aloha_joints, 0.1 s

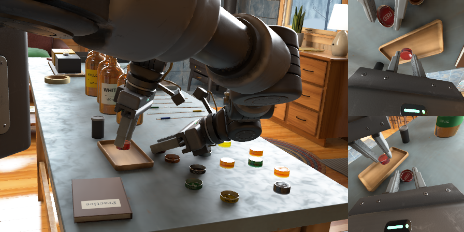R joints 74 13 -107 41 -21 59 -130, 648 -31 15, -13 89 -44, 99 14 0, 34. L joints 97 -23 -138 47 -72 36 81, 579 25 37, -6 27 -96, -97 -23 0, 31. Torso joints 689. Camera -151 -484 347, 85 45 -27, 48 -87 6
[1.688, -0.394, -2.416, 0.823, -1.253, 0.636, 1.416, 0.28, 1.286, 0.230, -1.861, 0.723, -0.372, 1.022, -2.278, 0.31, 0.689]

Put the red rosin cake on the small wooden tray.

[1.684, -0.394, -2.419, 0.819, -1.250, 0.636, 1.415, 0.24, 1.286, 0.229, -1.861, 0.722, -0.372, 1.022, -2.277, 0.27, 0.689]
